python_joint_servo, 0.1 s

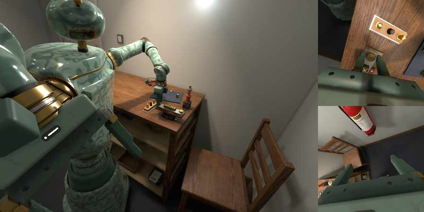R joints -26 75 90 132 150 -139 -68, 326 -454 327, 58 -4 -81, -44 -85 -27, 110. L joints 126 54 -126 128 -110 82 -154, 397 240 87, 0 0 -100, 31 95 0, 31. Torso joints 281. Base. Camera 390 -574 532, 1 86 -50, 100 3 6
right.servo_j([-0.451, 1.311, 1.578, 2.305, 2.618, -2.418, -1.186])
right.gripper.move(0.110)
left.servo_j([2.199, 0.947, -2.200, 2.228, -1.917, 1.438, -2.685])
left.gripper.move(0.031)
torso.move(0.281)
base.move(0.000, 0.000, 0.000)

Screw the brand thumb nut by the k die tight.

right.servo_j([-0.450, 1.308, 1.574, 2.307, 2.613, -2.415, -1.189])
left.servo_j([2.176, 0.951, -2.173, 2.224, -1.938, 1.467, -2.300])
left.gripper.move(0.040)
torso.move(0.282)
